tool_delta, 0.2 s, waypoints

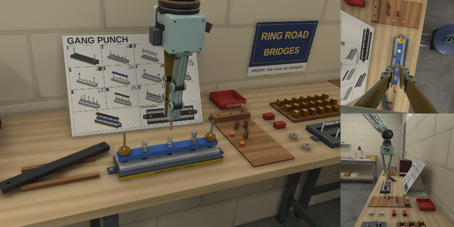R 27 371 708, 1 100 1, 35 1 -94, 14. Camera 533, 3 48 88, 100 -6 0

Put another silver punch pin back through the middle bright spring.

R500500504500499500486
